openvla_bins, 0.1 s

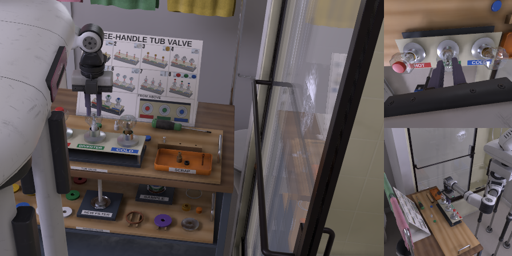R -287 -50 1391, -7 85 52, 99 2 11, 18. Base. Camera 1700, 7 -85 -52

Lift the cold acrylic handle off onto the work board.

132 121 124 128 126 127 92 128 128 128
